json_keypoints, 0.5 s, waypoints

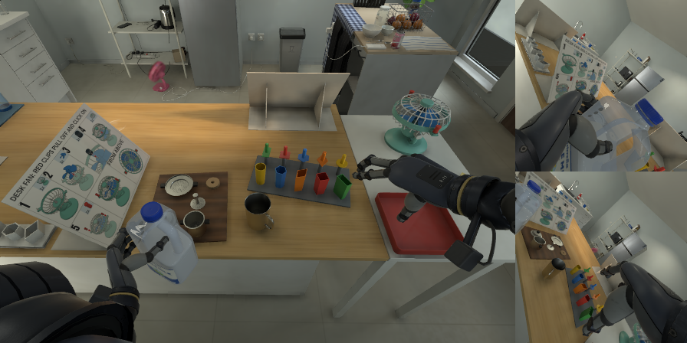R 492 -81 1223, 32 22 -92, 43 84 34, 96, tips 15 -11 123, 24 103 125, 6 105 125, -10 40 66, -22 39 60. L 296 368 1093, 98 -8 -18, -8 -100 0, 61, tips 9 -8 124, 19 -84 125, 4 -84 125, -13 -85 121, -28 -85 108. Base. Head 22 48. Camera 124 31 1621, 62 25 -74, 38 -93 0
{"right": {"points": [453.7, -107.0, 1334.0, 466.8, -129.5, 1203.3, 516.5, -32.5, 1243.1], "thumb": [14.7, -11.2, 123.3], "index": [23.5, 103.2, 125.2], "middle": [6.4, 105.1, 125.4], "ring": [-10.2, 40.1, 65.8], "little": [-21.6, 38.9, 59.8]}, "left": {"points": [179.0, 378.2, 1114.9, 293.1, 327.8, 1092.9, 299.9, 408.7, 1092.7], "thumb": [9.3, -7.8, 123.9], "index": [19.5, -83.6, 125.1], "middle": [3.7, -84.2, 124.9], "ring": [-12.8, -85.1, 121.2], "little": [-28.4, -85.0, 108.1]}, "base": [0.0, 0.0, 0.000], "head": [0.385, 0.837]}

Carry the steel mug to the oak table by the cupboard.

{"right": {"points": [451.7, -114.7, 1335.1, 466.1, -137.8, 1204.6, 514.2, -39.9, 1244.2], "thumb": [14.7, -11.1, 123.6], "index": [23.6, 105.1, 124.5], "middle": [6.3, 105.9, 125.3], "ring": [-10.3, 40.0, 65.4], "little": [-21.3, 38.9, 59.8]}, "left": {"points": [178.2, 377.7, 1117.5, 293.0, 334.7, 1095.6, 298.4, 400.7, 1094.8], "thumb": [21.5, -56.9, 110.8], "index": [19.6, -57.9, 120.4], "middle": [5.1, -68.5, 121.1], "ring": [-12.3, -79.4, 120.4], "little": [-27.5, -81.5, 108.8]}, "base": [-0.3, 0.0, -0.001]}
